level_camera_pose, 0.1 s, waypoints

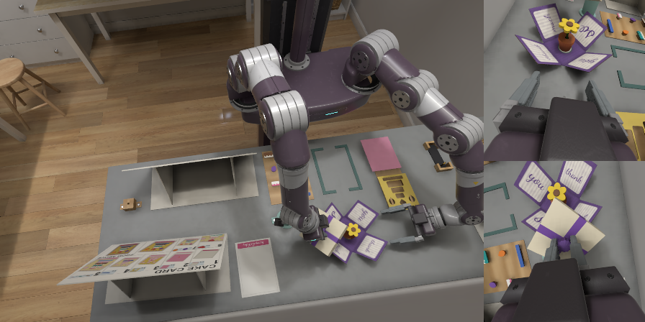R 203 890 218, 46 89 3, 8 0 -100, 24. L 455 966 245, -83 55 -5, -7 -2 100, 92. Base. Camera 1005, -5 88 47, 100 5 0
R551723304546589503508500400024 L614742311417555495493498600092 B500500500

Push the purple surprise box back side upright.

R551725306546589503507499400000 L614742310417555495493499600092
